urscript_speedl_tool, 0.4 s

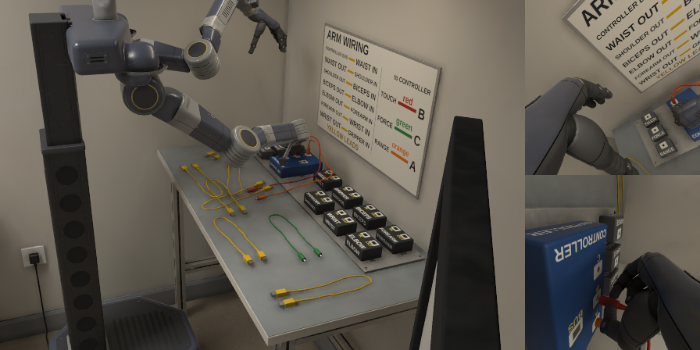R 154 771 1822, 54 63 56, -73 2 69, 2, tips 17 33 108, 19 55 109, 7 45 63, -11 43 55, -22 42 50. L 32 423 1865, 0 100 0, -93 0 -37, 96, tips 15 12 123, 21 -106 124, 4 -106 125, -13 -107 122, -28 -104 102. Base. Camera 1637, 1 43 90, 100 -3 0

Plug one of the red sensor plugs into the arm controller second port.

speedl(in_tool([0.013, -0.002, 0.011, 0.00, 0.00, 0.00]), a=5) # right
rq_move(254) # right
set_thumb([0.000, 0.000, 0.000]) # right
set_index([0.000, 0.000, 0.000]) # right
set_middle([0.000, 0.000, 0.000]) # right
set_ring([0.000, 0.000, 0.000]) # right
set_little([0.000, 0.000, 0.000]) # right
speedl(in_tool([0.000, 0.001, 0.000, 0.00, 0.00, 0.00]), a=5) # left
rq_move(0) # left
set_thumb([0.000, 0.000, 0.000]) # left
set_index([0.000, 0.000, 0.000]) # left
set_middle([0.000, 0.000, 0.000]) # left
set_ring([0.000, 0.000, 0.000]) # left
set_little([0.000, 0.000, 0.000]) # left
set_base([0.000, 0.000, 0.000])
